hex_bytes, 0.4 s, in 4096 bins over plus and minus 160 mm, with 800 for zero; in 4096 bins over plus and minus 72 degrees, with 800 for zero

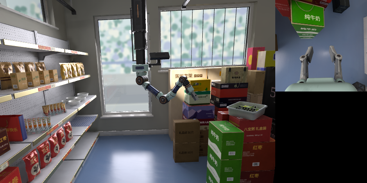R 563 382 1500, 47 82 -31, -1 -35 -94, 50. Base. Camera 1517, -1 19 98, 100 4 0

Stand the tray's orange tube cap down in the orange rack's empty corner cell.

800800800800800800797CD779593D
